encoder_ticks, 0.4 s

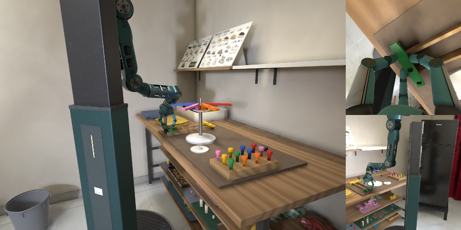R joints 35 0 82 40 -97 68, 339 -89 51, 4 3 -100, -24 -97 -4, 33, tips 0 -25 152, 21 12 152, -21 12 151. Torso joints 838. Base. Camera -741 -651 401, 88 42 -21, 43 -90 -3
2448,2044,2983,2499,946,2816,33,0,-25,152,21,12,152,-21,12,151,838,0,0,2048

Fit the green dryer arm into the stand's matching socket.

2448,2038,3020,2502,922,2836,12,0,-13,147,4,2,143,-7,4,146,838,0,0,2048
